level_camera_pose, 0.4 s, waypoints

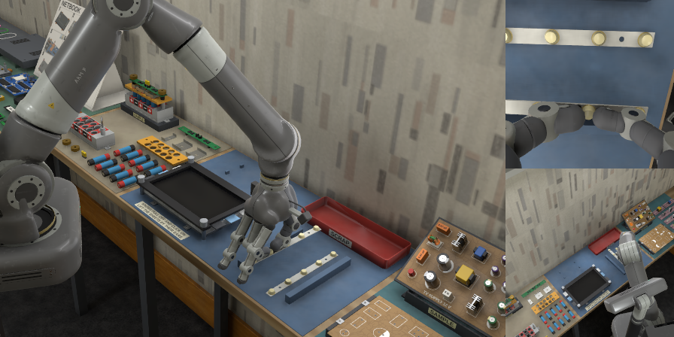R 67 856 1110, 0 100 -1, -75 -1 -66, 7, tips 0 -17 158, 30 105 171, 0 13 160, -30 108 170. Base. Camera 899, 2 50 86, 100 -3 0
R517714527500600499425499434007t500500500i500500500m500500500r500500500 B500500500

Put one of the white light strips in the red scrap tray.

R520705531500600500458500409000t500503499m500497498r500506495
